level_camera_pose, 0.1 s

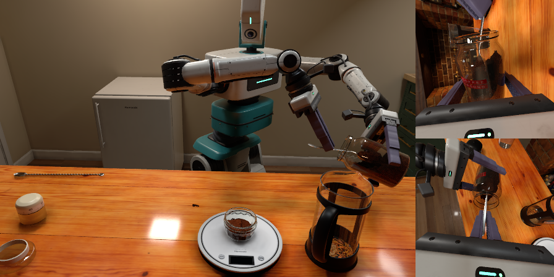R 339 374 760, 48 84 -25, -45 0 -89, 10. L 459 411 678, -24 44 -86, -4 88 46, 95. Camera 524, 0 42 91, 100 0 0
R585593440548584475455500411010 L615603420476544414496588546095

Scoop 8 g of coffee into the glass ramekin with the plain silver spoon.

R579593443553580473455500411000 L615603420476544414496588546085
